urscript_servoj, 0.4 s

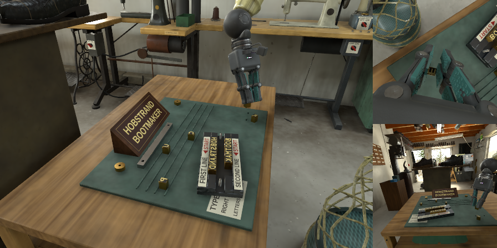R joints 126 30 38 118 -31 -42 92, 573 -36 99, -30 40 -87, 81 59 0, 17. Torso joints 500. Base. Camera 585 728 432, 22 -84 -50, -97 -25 0
servoj([2.2033, 0.5195, 0.6674, 2.0538, -0.5441, -0.7289, 1.6014])
rq_move(216)
set_torso([0.500])
set_base([0.000, 0.000, 0.0000])

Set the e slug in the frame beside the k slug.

servoj([2.1880, 0.3221, 0.7270, 2.0069, -0.4476, -0.5403, 1.8347])
rq_move(229)
set_base([0.000, 0.000, -0.0005])
